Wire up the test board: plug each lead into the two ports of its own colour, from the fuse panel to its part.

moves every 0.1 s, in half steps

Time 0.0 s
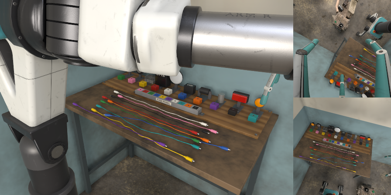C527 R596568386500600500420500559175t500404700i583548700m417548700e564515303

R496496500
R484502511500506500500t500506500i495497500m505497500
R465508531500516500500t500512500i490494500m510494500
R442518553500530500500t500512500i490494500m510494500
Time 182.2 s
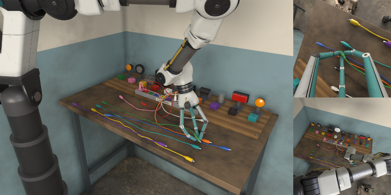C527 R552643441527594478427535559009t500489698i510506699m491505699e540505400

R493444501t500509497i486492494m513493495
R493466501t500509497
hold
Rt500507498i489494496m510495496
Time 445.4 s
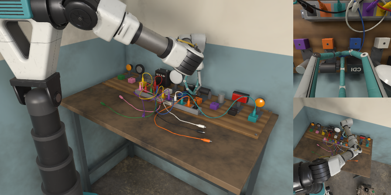C527 R565640538500600500465500594005t500493697i506499697m489508699e535562450

R496466494
R495474496
hold
hold
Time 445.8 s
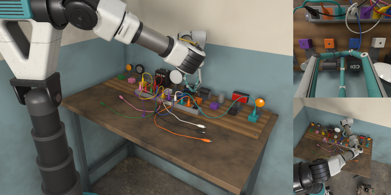C527 R565636537500600500465500594005t500493697i506499697m489508699e536561449

hold
hold
hold
R496492498
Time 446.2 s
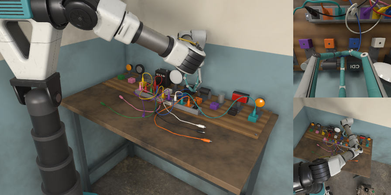C527 R565636537500600500465500594005t500493697i506499697m489508699e536561449

R493476497
R489454495
R482430490
R478414486
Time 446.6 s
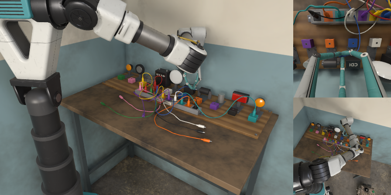C527 R564631537500600500465500594005t500493697i506499697m489508699e538559448

R470406483
R466404479
R461406474
R456408470e523458471
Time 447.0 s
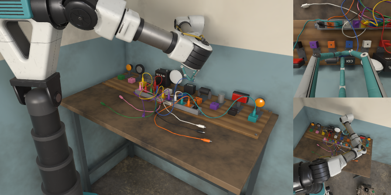C527 R560616534500600500465500594005t500493697i506499697m489508699e541554444

R453414467e528442464
R449418461e531434459
R447422456
R443428449
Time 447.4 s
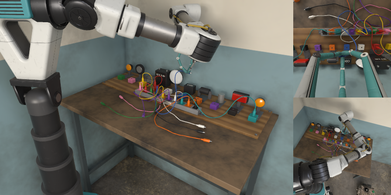C527 R553604529501600500465500594005t500493697i506499697m489508699e545545438

R441432444
R440440437
R441448431
R442458427
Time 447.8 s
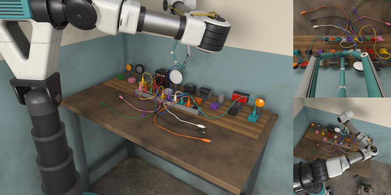C527 R544594520500600500465500594005t500493697i506499697m489508699e549533428

R445470431i487497495e509282439
R450480435e494272454
R452490434m516488493
R458500425
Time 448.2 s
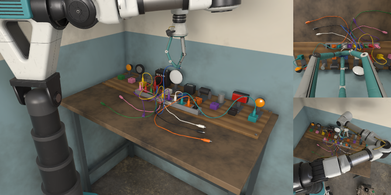C527 R536591509501600500464500593005t500493697i506499697m489508699e550502420

R463508414
R471516407
R476524409
R483526419
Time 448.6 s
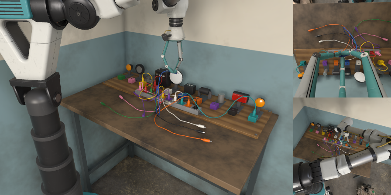C527 R531593496500600500465500594005t500493697i506499697m489508699e544482413

R490524432
R493516456
hold
hold
